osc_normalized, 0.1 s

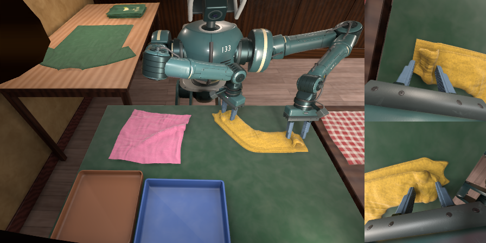R 251 87 825, 0 0 -100, -83 -56 0, 47. L 369 340 826, 35 1 -94, 3 -100 0, 47. Base. Camera 891 -64 1448, -69 -6 -73, -5 100 -3

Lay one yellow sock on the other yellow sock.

[0.015, 0.006, 0.097, 0.014, 0.005, 0.012, 0.10, -0.001, 0.012, 0.107, 0.000, 0.000, 0.000, 0.10, 0.000, 0.000, 0.000]
